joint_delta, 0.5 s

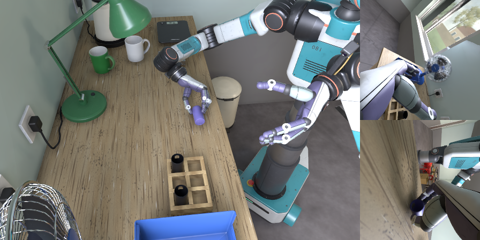R joints -9 54 16 111 112 -93 -136, 352 -300 21, 50 50 -70, -72 69 -1, 31, tips 15 22 122, 21 68 123, 4 68 123, -12 62 120, -28 63 108. L joints 57 19 -37 131 16 -92 143, 531 -15 341, 57 -82 -6, -75 -55 36, 93, tips 15 10 122, 21 -103 119, 4 -105 123, -13 -106 119, -28 -102 98. Torso joints 410. Camera 939 93 725, -53 -43 -73, -63 78 0

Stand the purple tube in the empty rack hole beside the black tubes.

R493499507505500500502485t502519495i500489498m500493498r500500500l500500500 L500499499500500500500500
